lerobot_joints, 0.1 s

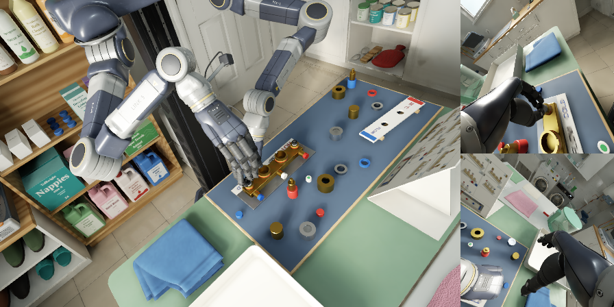R joints 42 68 -66 112 44 -99 51, 493 -154 301, 0 0 -100, 100 0 0, 96, tips 15 -12 123, 21 106 124, 4 106 125, -13 107 122, -28 104 102. L joints 13 70 -107 85 66 -36 7, 414 -107 90, 0 0 -100, -28 96 0, 9, tips 15 -35 124, 24 -59 126, 5 -59 125, -10 -42 56, -22 -41 51. Torso joints 707. Base. Camera 894 -388 780, -62 33 -71, 64 74 -22
{"right_j1.pos": 41.6, "right_j2.pos": 67.9, "right_j3.pos": -65.7, "right_j4.pos": 112.3, "right_j5.pos": 43.7, "right_j6.pos": -98.7, "right_j7.pos": 51.2, "right_grip.pos": 100, "right_thumb_x.pos": 14.9, "right_thumb_y.pos": -12.0, "right_thumb_z.pos": 123.1, "right_index_x.pos": 21.1, "right_index_y.pos": 105.6, "right_index_z.pos": 124.2, "right_middle_x.pos": 3.9, "right_middle_y.pos": 106.3, "right_middle_z.pos": 125.3, "right_ring_x.pos": -12.6, "right_ring_y.pos": 106.7, "right_ring_z.pos": 121.6, "right_little_x.pos": -28.2, "right_little_y.pos": 104.4, "right_little_z.pos": 102.2, "left_j1.pos": 13.3, "left_j2.pos": 70.1, "left_j3.pos": -106.6, "left_j4.pos": 85.4, "left_j5.pos": 66.0, "left_j6.pos": -35.9, "left_j7.pos": 7.2, "left_grip.pos": 9, "left_thumb_x.pos": 14.8, "left_thumb_y.pos": -34.7, "left_thumb_z.pos": 124.0, "left_index_x.pos": 24.0, "left_index_y.pos": -58.8, "left_index_z.pos": 125.9, "left_middle_x.pos": 5.5, "left_middle_y.pos": -58.7, "left_middle_z.pos": 125.0, "left_ring_x.pos": -10.4, "left_ring_y.pos": -42.0, "left_ring_z.pos": 55.9, "left_little_x.pos": -21.8, "left_little_y.pos": -41.3, "left_little_z.pos": 50.8, "t1.pos": 706.6, "forward.pos": 0.0, "left.pos": 0.0, "turn_left.pos": 0.0}

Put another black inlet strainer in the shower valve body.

{"right_j1.pos": 41.6, "right_j2.pos": 67.8, "right_j3.pos": -65.7, "right_j4.pos": 112.3, "right_j5.pos": 43.7, "right_j6.pos": -98.7, "right_j7.pos": 51.1, "right_grip.pos": 100, "right_thumb_x.pos": 14.9, "right_thumb_y.pos": -12.0, "right_thumb_z.pos": 123.1, "right_index_x.pos": 21.1, "right_index_y.pos": 105.6, "right_index_z.pos": 124.3, "right_middle_x.pos": 3.9, "right_middle_y.pos": 106.3, "right_middle_z.pos": 125.3, "right_ring_x.pos": -12.6, "right_ring_y.pos": 106.7, "right_ring_z.pos": 121.6, "right_little_x.pos": -28.2, "right_little_y.pos": 104.3, "right_little_z.pos": 102.2, "left_j1.pos": 13.2, "left_j2.pos": 69.6, "left_j3.pos": -106.8, "left_j4.pos": 85.0, "left_j5.pos": 65.7, "left_j6.pos": -35.6, "left_j7.pos": 7.0, "left_grip.pos": 0, "left_thumb_x.pos": 16.8, "left_thumb_y.pos": -48.3, "left_thumb_z.pos": 119.4, "left_index_x.pos": 21.9, "left_index_y.pos": -49.5, "left_index_z.pos": 122.8, "left_middle_x.pos": 5.5, "left_middle_y.pos": -52.5, "left_middle_z.pos": 122.3, "left_ring_x.pos": -10.6, "left_ring_y.pos": -42.2, "left_ring_z.pos": 55.8, "left_little_x.pos": -21.4, "left_little_y.pos": -41.3, "left_little_z.pos": 50.7, "t1.pos": 706.5, "forward.pos": 0.0, "left.pos": 0.0, "turn_left.pos": 0.0}
